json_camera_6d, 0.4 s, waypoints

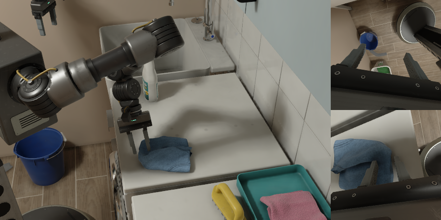R -82 133 1397, 23 96 17, -97 23 -3, 38. L -475 -337 1657, 3 80 60, -26 59 -77, 88. Base. Camera 995, -3 -80 -61
{"right": {"position": [-0.082, 0.133, 1.397], "rotation": [0.065, 0.161, -0.985, -0.972, 0.233, -0.026], "gripper": 0.038}, "left": {"position": [-0.475, -0.337, 1.657], "rotation": [0.966, 0.135, -0.219, -0.256, 0.589, -0.767], "gripper": 0.088}, "base": [0.000, 0.000, 0.000]}

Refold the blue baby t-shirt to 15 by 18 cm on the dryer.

{"right": {"position": [-0.074, 0.100, 1.376], "rotation": [0.123, 0.169, -0.978, -0.966, 0.248, -0.079], "gripper": 0.049}, "left": {"position": [-0.475, -0.337, 1.657], "rotation": [0.966, 0.135, -0.219, -0.256, 0.589, -0.766], "gripper": 0.088}, "base": [0.000, 0.000, 0.000]}
